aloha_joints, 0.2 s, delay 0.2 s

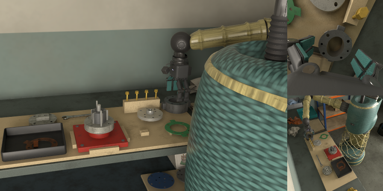R joints 124 69 50 116 97 78 -21, 632 -409 74, 0 0 -100, 89 -46 0, 112. Torso joints 551. Base. Camera -247 658 642, 66 -65 -38, -69 -72 3
[2.166, 1.210, 0.878, 2.030, 1.692, 1.366, -0.359, 1.00, 0.551, 0.000, 0.000, 0.000]

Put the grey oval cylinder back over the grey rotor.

[2.139, 1.209, 0.860, 2.029, 1.667, 1.329, -0.356, 1.00, 0.551, 0.000, 0.000, 0.000]
